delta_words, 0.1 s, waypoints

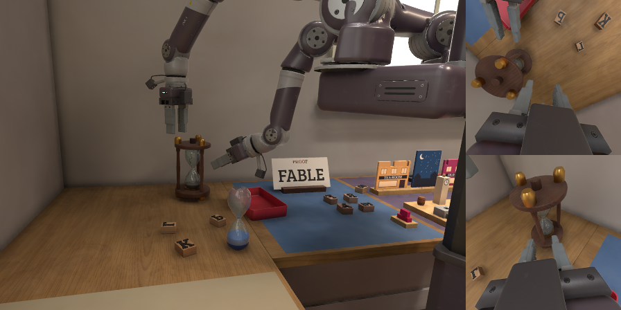R -39 226 942, -76 50 42, 49 0 87, 34. L -167 111 888, 0 100 0, -51 0 -86, 42. Base. Camera 365, 1 21 98, 100 -3 0

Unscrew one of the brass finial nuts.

R left 16 down 8 away 4 tipaway 0 L left 1 B500500500
